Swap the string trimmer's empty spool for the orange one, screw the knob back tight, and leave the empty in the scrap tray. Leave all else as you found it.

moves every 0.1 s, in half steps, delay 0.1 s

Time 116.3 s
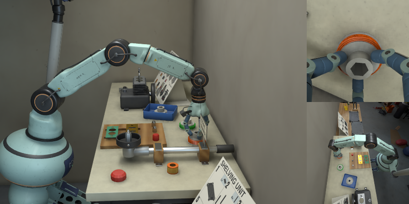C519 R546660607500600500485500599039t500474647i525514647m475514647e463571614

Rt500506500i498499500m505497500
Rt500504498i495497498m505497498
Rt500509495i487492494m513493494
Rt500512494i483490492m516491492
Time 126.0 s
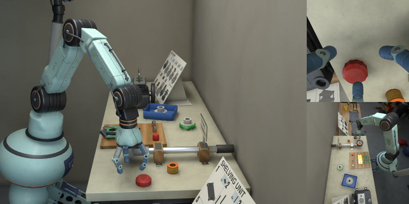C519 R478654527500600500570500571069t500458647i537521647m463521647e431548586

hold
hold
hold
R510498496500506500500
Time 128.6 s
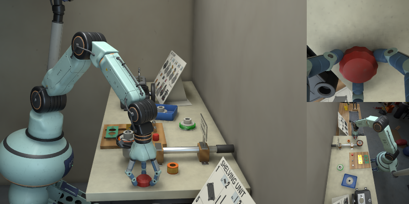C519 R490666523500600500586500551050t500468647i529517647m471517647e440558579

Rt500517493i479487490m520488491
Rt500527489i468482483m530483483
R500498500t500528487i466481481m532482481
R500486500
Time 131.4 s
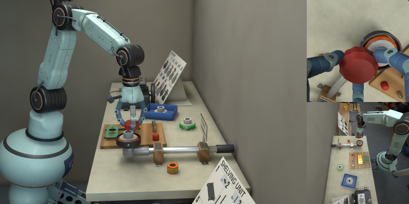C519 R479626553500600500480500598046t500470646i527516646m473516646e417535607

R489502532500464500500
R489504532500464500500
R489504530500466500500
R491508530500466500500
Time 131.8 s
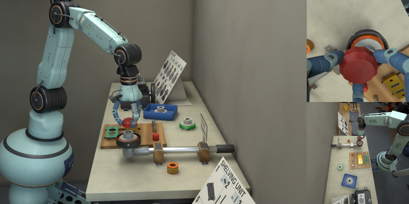C519 R477627560500600500454500589046t500470646i527516646m473516646e413533611

R491512526502468500500
R494518518502480500500
R496520510500490500500
R498512504500496500500
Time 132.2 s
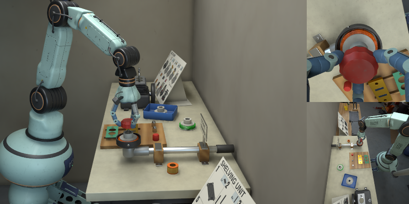C519 R475630565500600500438500578046t500470646i527516646m473516646e411533613

R500504500500498500500
hold
hold
R500506500t500529486i464478478m535479477
R500514500t500531485i462477475m537478475
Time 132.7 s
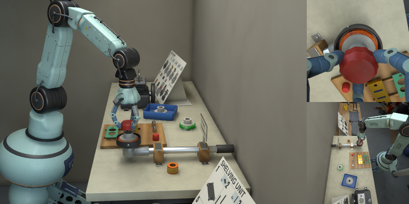C519 R475631565500600500437500577046t500470646i527516646m473516646e411533613

R500518498t500532484m537477474
R500516498500508500500i461477474
R500508500500546500500
R500502500500588500500
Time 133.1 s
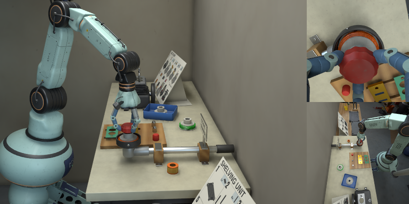C519 R475634565500600500438500579046t500471646i527516646m474516646e413533612

R500502500500606500500
R500502500500610500500
R500502500500612500500
R500502500500610500500
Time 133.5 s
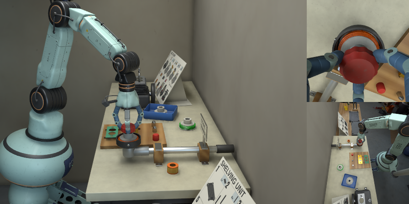C519 R475634565500600500507500600046t500470646i528516646m474516646e412533612

R502502500500612502500
R502502500500610502500
R502502500500608500500
R502502500500610498500
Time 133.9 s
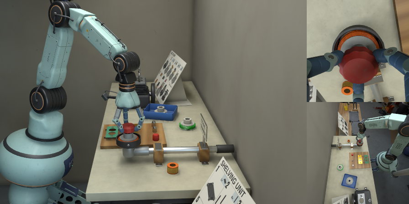C519 R475634565500600500572500569046t500470646i528515646m474516645e413533612

R502502500500612500500
R502502500500610500500
R502502500498612500500
R504502500498612500500i460479474
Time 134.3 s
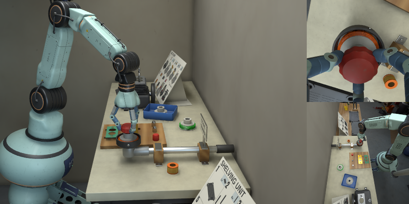C519 R475634565500600500600500494046t500470646i528515646m474516645e412533612

R504502498500608500500
R504502498500608500500
R504502498498610500500
R502502498498610500500
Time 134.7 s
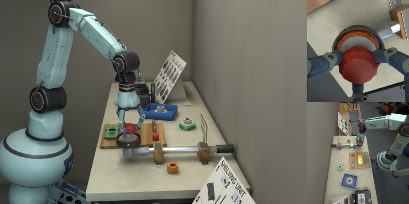C519 R475635565500600500554500416045t500470646i527515646m474515645e413533612

R502502498500612500500
R502500498500612500500
R502500496498610500500
R502500496498610500500
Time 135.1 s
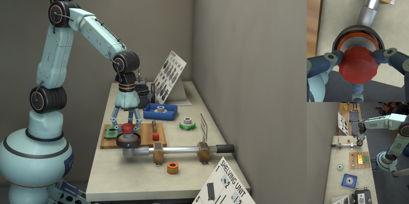C519 R475635565500600501473501404045t500470646i527516646m473515646e413533612

R502498496498610500500
R502498496500610500500
R502496498500612500500i462478475
R500496498500610502500
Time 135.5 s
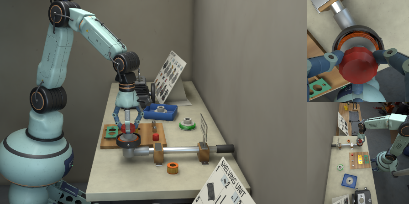C519 R475635565500600500416500446046t500470646i527516646m473515646e412533612

R500494498498610502500
R500494498498602500500
R500494498500564500500
hold
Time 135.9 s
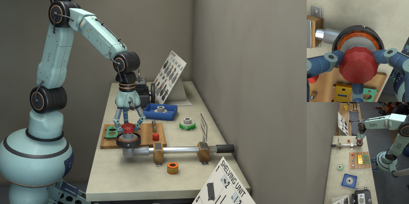C519 R475634565500600500406500534046t500470646i527516646m473516646e412533612

hold
hold
Rt500517494i479487491m521487490
R500494498500494500500t500501500i499500500m501500500
R500494498500488500500t500498500i502501500m498501500
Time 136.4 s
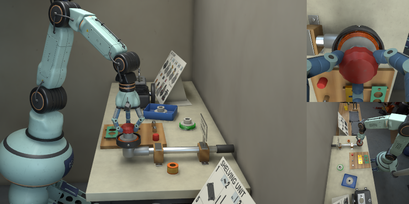C519 R475634565500600500410500543046t500470646i527516646m473516646e413533612

R500496500500476500500t500496500i503501500m498502500
R500498500500442500500t500493500i506502500m496503500
R500500500500410500500t500493500i506502500m496503500
R500502500500398500500m496503500
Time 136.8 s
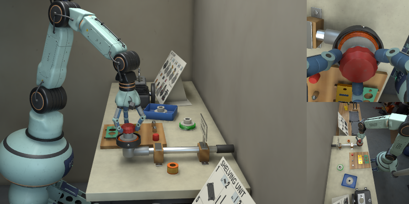C519 R475634565500600500402500520055t500465646i531518646m469518646e412533612

R500500500500392500500i502501500m498501500
R500500500502390500500
R500500500502394500500
R500502500500394500500
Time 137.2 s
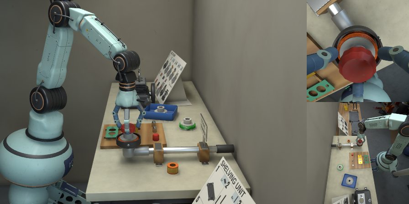C519 R475634565500600500418500443064t500460646i535520646m465520646e412533612

R500500500500392500500
R500500500500392500500
R500500500502394500500
R500500500502394500500
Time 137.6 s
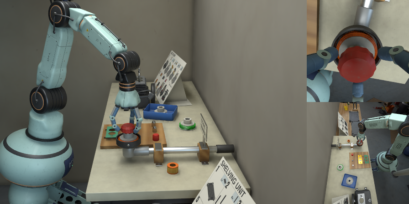C519 R475634565500600499486499401064t500460646i535520646m465520646e412533612

R500500500500392500500
R500500500500392500500
R500500500502392500500
R500502500502394500500
